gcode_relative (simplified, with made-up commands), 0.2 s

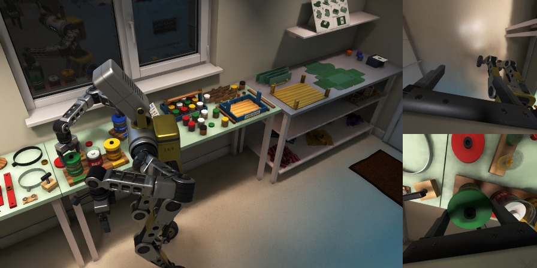R 434 -194 132, -1 0 -100, -69 -72 0, 91. L 221 413 335, 0 0 -100, 0 -100 0, 110. Base. Camera 72 1205 1307, -20 -76 -62, -97 24 1

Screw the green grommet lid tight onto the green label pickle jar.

T1 G91 G1 X0.4 Y0.1 Z-2.9 A0.0 B0.2 C-4.1 S81.4
